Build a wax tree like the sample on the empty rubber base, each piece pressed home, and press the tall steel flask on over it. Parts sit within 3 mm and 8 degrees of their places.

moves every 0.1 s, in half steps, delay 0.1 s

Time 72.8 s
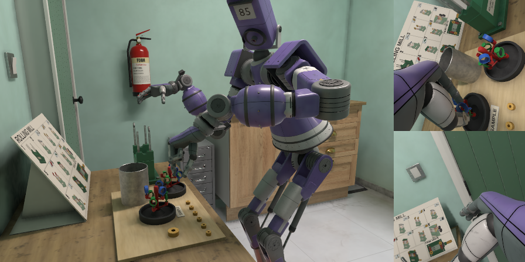C513 R448538581476549416403484518096t515488623i521606624m504606625r487607622e526580609 L485575451480591464588501453008t515470624i515439626m507455563r489457556e587526440

L457480571500566500500
L461488568502566499500e435516513
L463498564502566499500e433516517
L468514551501554502500
L477532539501542502500
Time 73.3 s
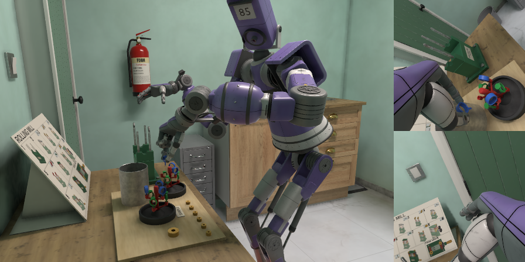C513 R448538581476549416403484518096t515488623i521606624m504606625r487607622e526580609 L473571470464592481547500412008t515470624i515439626m507455563r489457556e571530442

L488540521500524500500
L496538508
L500524500
hold
hold
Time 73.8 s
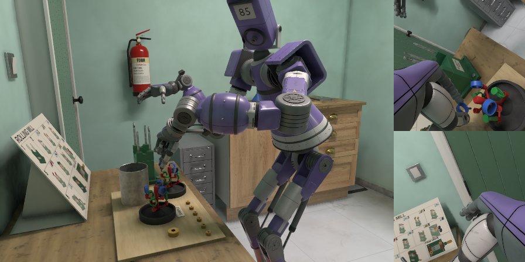C513 R448538581476549416403484518096t515488623i521606624m504606625r487607622e526580609 L470579476461592489528501404008t515470624i515439626m507455563r489457556e565535446

hold
L500500500494500499500
L500502500492500499500
L500502500490500497500t502489498r500499500
L500504500493500498500
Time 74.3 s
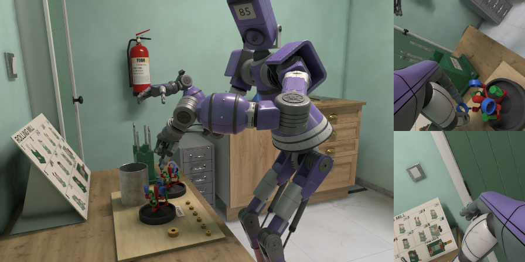C513 R448538581476549416403484518096t515488623i521606624m504606625r487607622e526580609 L470579476462591486529497404008t515470624i515439626m507455563r489457556e565535446

L500504500496500498500
L500506500
L500508500
L500508500
hold
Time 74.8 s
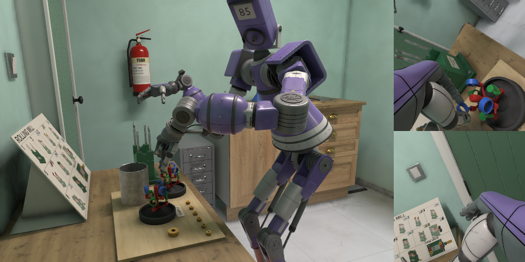C513 R448538581476549416403484518096t515488623i521606624m504606625r487607622e526580609 L470581476463591483529494404008t516470625i515439626m507455563r489457556e564535446

hold
L500498500
L500494500
hold
hold
hold
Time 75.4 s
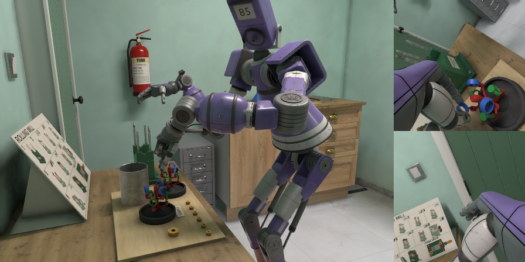C513 R448538581476549416403484518096t515488623i521606624m504606625r487607622e526580609 L470580476463591483529494404008t516470625i515439626m507455563r489457556e564535446

L498500501494500499500
L497500502489500495500
L497498502489500495500
L497500502492500496500
L498504501495500496500
